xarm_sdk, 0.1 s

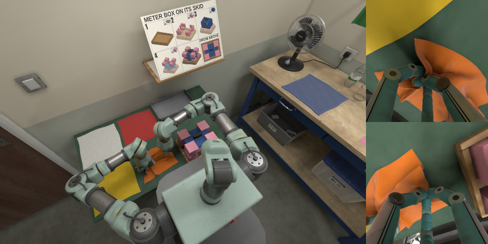R 409 -1 45, 0 0 -100, -86 -50 -1, 0, tips 0 -7 145, 8 4 145, -7 3 145. L 400 142 12, 0 0 -100, 100 0 0, 13, tips 0 -18 134, 10 -4 140, -13 -6 141. Base. Camera -52 143 993, 51 -29 -81, -49 -87 0
right.set_servo_cartesian([409.3, -1.0, 45.1, -179.6, 0.1, -59.7])
right.set_gripper_position(0)
right.move_thumb(0.0, -7.5, 144.8)
right.move_index(8.1, 3.9, 145.1)
right.move_middle(-6.9, 2.7, 144.6)
left.set_servo_cartesian([399.8, 142.5, 12.4, 179.8, -0.2, 90.1])
left.set_gripper_position(78)
left.move_thumb(0.0, -18.3, 134.0)
left.move_index(10.4, -3.6, 140.2)
left.move_middle(-12.9, -5.9, 140.6)
base.move(0.0, 0.0, 0.0)

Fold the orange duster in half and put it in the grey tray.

right.set_servo_cartesian([409.4, -1.5, 45.0, -179.7, 0.0, -59.7])
right.set_gripper_position(151)
right.move_thumb(0.0, 14.2, 130.1)
right.move_index(-20.8, -12.0, 120.3)
right.move_middle(21.0, -11.6, 120.9)
left.set_servo_cartesian([400.9, 143.6, 12.5, 179.8, -0.3, 90.2])
left.set_gripper_position(49)
left.move_thumb(0.0, -21.4, 131.4)
left.move_index(-6.9, 3.9, 128.8)
left.move_middle(5.0, 2.9, 129.6)
base.move(0.0, 0.1, 0.0)
